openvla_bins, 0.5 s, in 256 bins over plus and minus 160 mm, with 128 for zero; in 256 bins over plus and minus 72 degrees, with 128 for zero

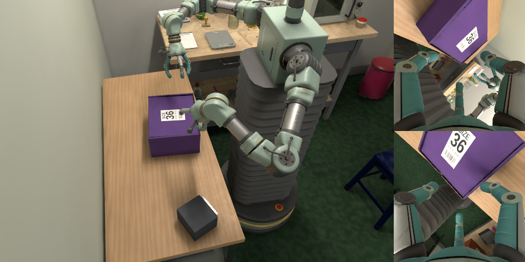R -82 -275 1433, 14 94 33, -25 -29 92, 89, tips 0 -53 147, 46 26 147, -45 26 147. L -11 -66 1220, -32 6 95, -94 -14 -31, 89, tips 0 53 147, 45 -27 146, -46 -26 147. Base. Camera 1941, -1 -69 -72

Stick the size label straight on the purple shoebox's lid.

129 112 133 128 128 128 161 128 128 128 128 128 128 128 128 128 131 128 124 128 128 128 161 128 128 128 128 128 128 128 128 128 128 128 128
